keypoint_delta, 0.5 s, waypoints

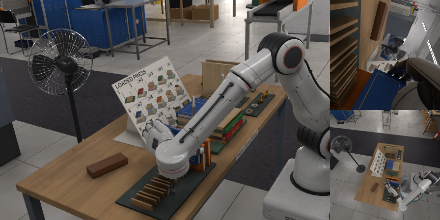R -4 632 1105, 51 35 78, -83 -4 56, 136, tips 23 -29 168, 31 162 169, 6 162 170, -17 163 164, -39 147 145. Base. Camera 762, -3 41 91, 100 8 0

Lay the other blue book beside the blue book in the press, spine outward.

R508367529474580443528522492t495531508i499478507m500487503r501495502l499504497 B500500500
